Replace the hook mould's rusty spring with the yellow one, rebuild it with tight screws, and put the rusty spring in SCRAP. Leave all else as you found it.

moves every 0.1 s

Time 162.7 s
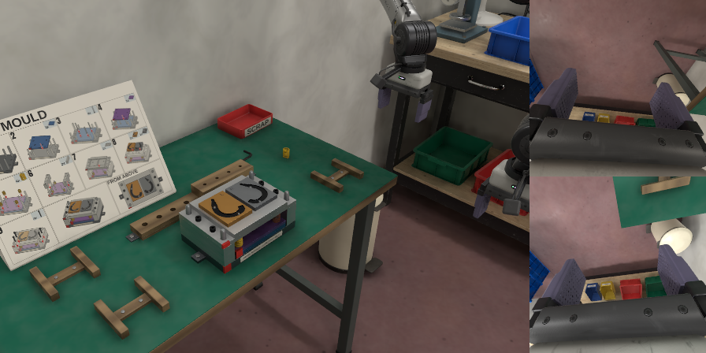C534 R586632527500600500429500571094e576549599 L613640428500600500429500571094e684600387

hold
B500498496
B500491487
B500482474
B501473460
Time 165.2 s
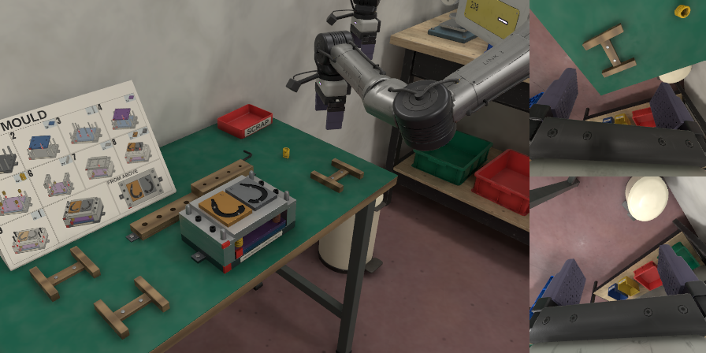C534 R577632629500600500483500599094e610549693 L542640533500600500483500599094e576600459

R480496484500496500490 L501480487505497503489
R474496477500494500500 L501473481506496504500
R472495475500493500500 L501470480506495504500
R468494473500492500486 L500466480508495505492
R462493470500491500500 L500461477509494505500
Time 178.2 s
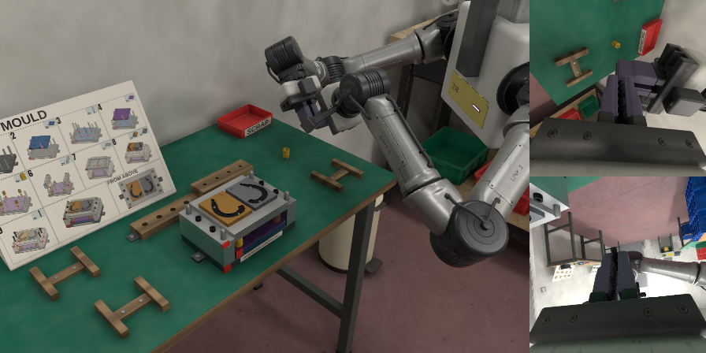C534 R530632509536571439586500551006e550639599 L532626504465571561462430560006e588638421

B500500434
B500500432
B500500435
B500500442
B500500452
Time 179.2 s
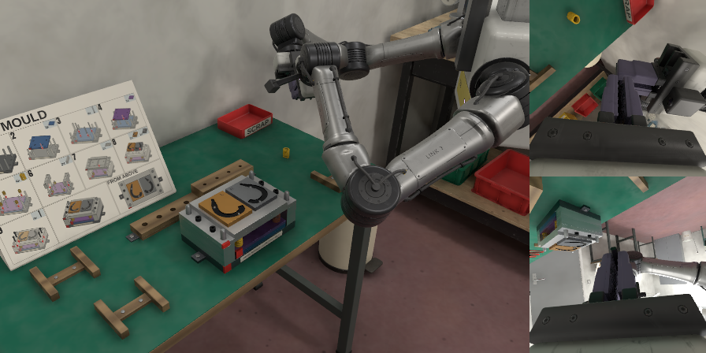C534 R524632548515571431597500522006e571639628 L525626543485571568482430569006e553638447

hold
R500500501500500500522
R500500500
hold
hold
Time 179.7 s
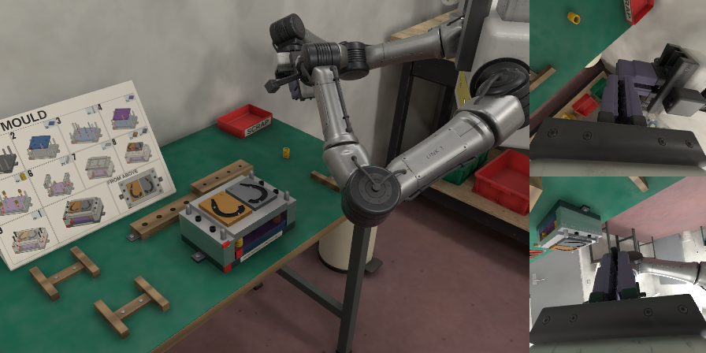C534 R524632548515571431597500522007e571639628 L525626543485571568482430569006e553638447

hold
hold
hold
R499495504
R497488512
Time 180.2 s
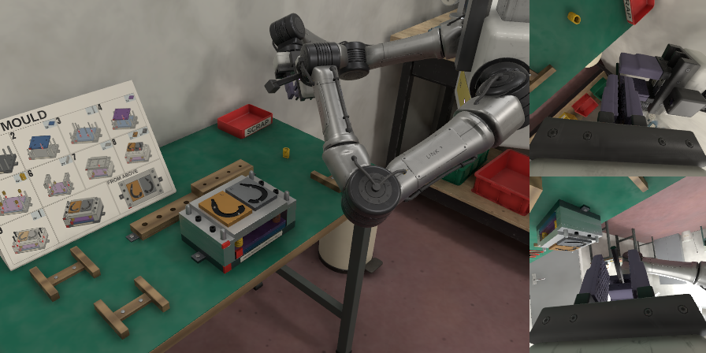C534 R524632549516571431597500522028e571638628 L525626543485572568482430569006e553638447

R496482523501498502500 L499500497498505504500
R498479533502496504500 L497501491494513511500
R502486542505491509500 L495502483489522518500
R507500547509484516500 L494503477485530523500
R510509549511480519500e512488537 L493503474483536525500
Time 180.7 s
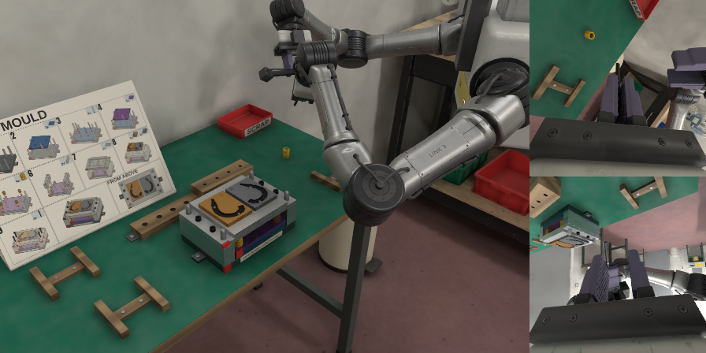C534 R524625568514578439592512536028e572632639 L523627537487578561522442578006e554634443

R512512549512478518500e516479545 L492502473482539524500
R512513550512476517500e519477545 L492503473483541523500
R512513550513475516500e520478540 L492503473484542522500
R512514549513474514500e521482535 L492503472484543520500
R512513549513474513500e523480534 L492502472484544518500
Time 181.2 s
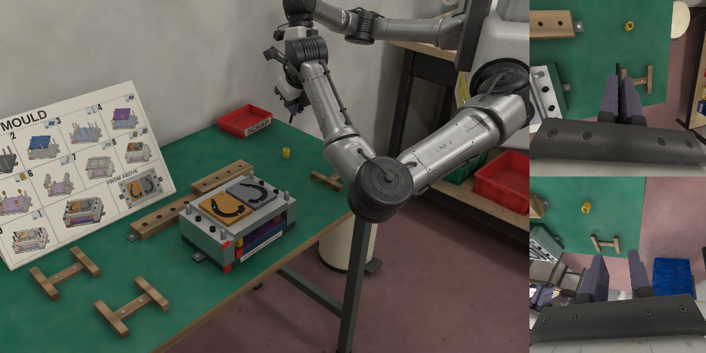C534 R531632595508593464560524577028e583622662 L519629521492590543589488543006e555628439

R512513549514473512500e524483531 L492502473484545516500
R512512550514473510503e524482528 L492502473485546514500
R511512547514474508500e524485525 L492502472485546512500e504481489
R510511545513475506500e522492521 L492502472486547510500e504475489
R509509536511479504500 L492501471487548508500e505475489
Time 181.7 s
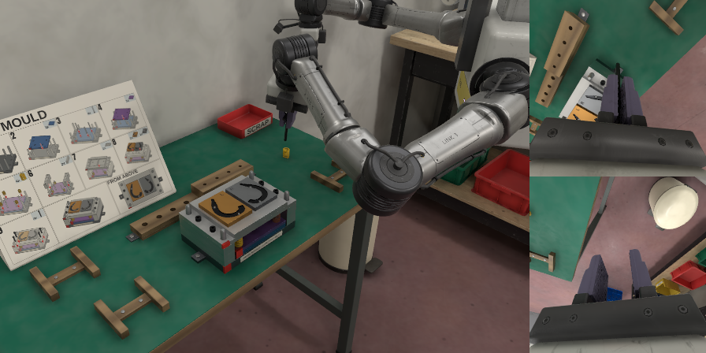C534 R537639622502600491511508599031e596614677 L515630506496598521590512458006e557619434

R507506526509485503500e514495511 L492503472487548505500e505478490
R504503515505492501500e509493508 L492505473488544503500e504483494
R501501506502497500500 L492507475490539501500e505488493
L493513477493530501500e507491491
L494519479496519501500
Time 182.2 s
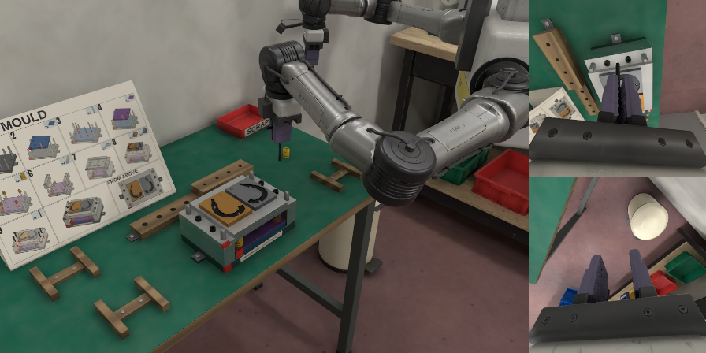C534 R539641629500600500496500600031e600612681 L510634492500600502535502406006e560610430

L495522483497510500500
L496520488499504500500
L498513493
L499506497
hold
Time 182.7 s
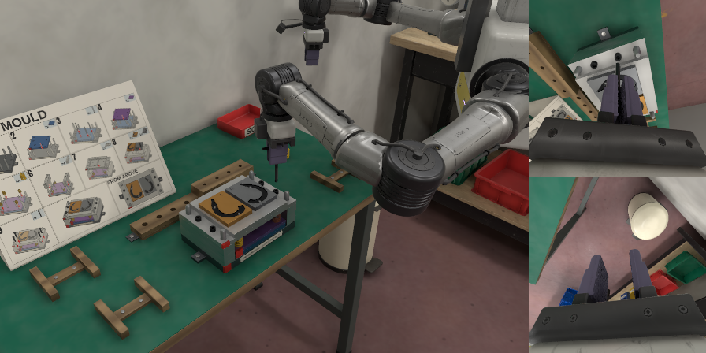C534 R539641629500600500496500600031e600612680 L509642486500600500526500403006e563613427

hold
hold
L500503500499500501500
L501508500
L501511500
L500511500
